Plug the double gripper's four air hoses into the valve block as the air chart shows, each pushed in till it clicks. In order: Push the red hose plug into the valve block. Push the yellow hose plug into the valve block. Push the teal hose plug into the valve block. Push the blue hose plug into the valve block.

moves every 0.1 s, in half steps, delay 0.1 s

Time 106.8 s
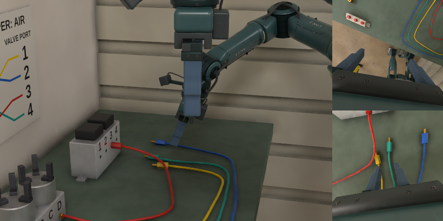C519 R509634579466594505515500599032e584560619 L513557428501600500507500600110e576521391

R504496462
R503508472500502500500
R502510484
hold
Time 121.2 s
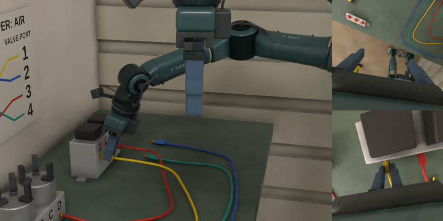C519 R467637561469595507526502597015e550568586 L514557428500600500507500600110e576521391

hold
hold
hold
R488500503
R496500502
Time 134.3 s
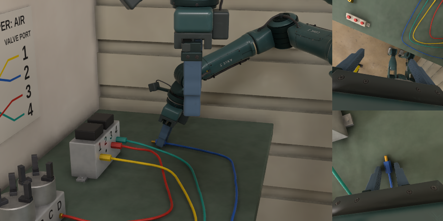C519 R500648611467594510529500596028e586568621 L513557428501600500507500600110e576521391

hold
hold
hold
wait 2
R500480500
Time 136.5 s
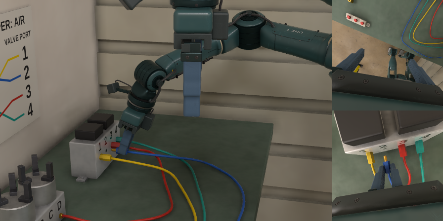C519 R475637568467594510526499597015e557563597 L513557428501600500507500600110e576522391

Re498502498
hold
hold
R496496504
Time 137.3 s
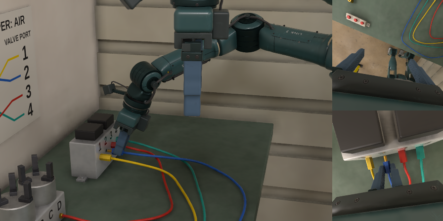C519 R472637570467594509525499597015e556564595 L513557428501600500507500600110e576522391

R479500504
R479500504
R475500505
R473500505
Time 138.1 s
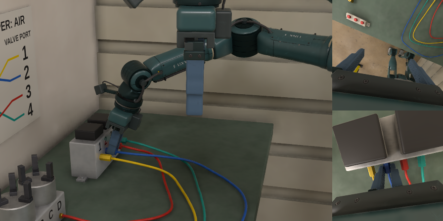C519 R468637571469595509526499597015e553566591 L514556428500600500507500600110e576522391

R488500503
R496500502
R500500500
R504500498
R504500496
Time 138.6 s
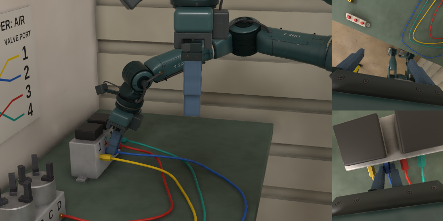C519 R468637571468594509526499597015e554566592 L513557428501600500507500600110e576522391

hold
hold
R500498500500500500500
hold
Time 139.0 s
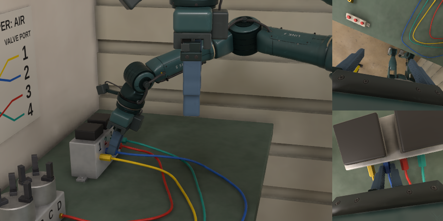C519 R468637571466594510526499597015e554566593 L513557428501600500507500600110e576522391

hold
hold
R502500500500500500513
hold
hold
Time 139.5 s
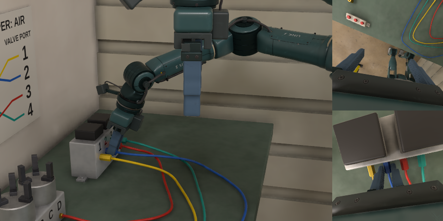C519 R469637571467594510526499597022e554566593 L513557428501600500507500600110e576522391

hold
R504492498
R512476497
R523456494498498500500
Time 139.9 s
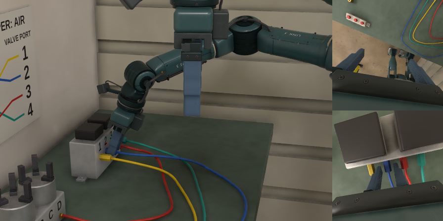C519 R469636571466594510526499597028e554565593 L513557428501600500507500600110e576522391

R537440490
R550430487500500498522
R560428486
R566432485
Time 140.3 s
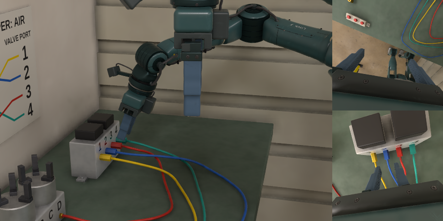C519 R478623569467594509525500597037e559558598 L513557428501600500507500600110e576522391

R568438485500500500500
R564448487
R547464489
R529480493
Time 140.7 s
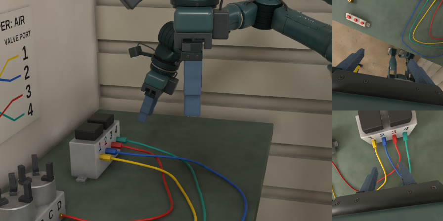C519 R491611566466594509525500597050e568551605 L513557428501600500507500600110e576522391

hold
R502498498
hold
hold
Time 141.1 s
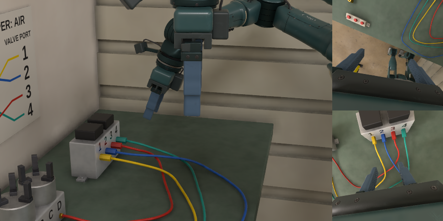C519 R493610565467594509525500597050e570550607 L513557428501600500507500600110e576522391

hold
hold
hold
hold
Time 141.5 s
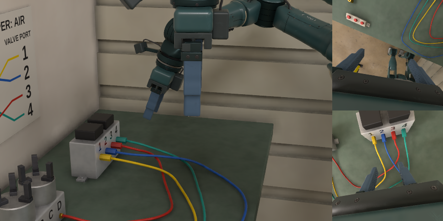C519 R493610565467594509525500597050e570550607 L513557428501600500507500600110e576522391

hold
hold
hold
hold
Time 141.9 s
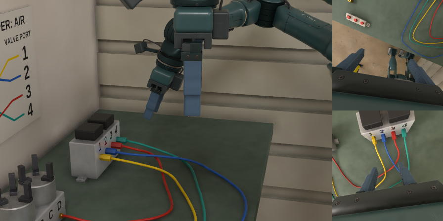C519 R493610565467594509525500597050e570550607 L513557428501600500507500600110e576522391

done
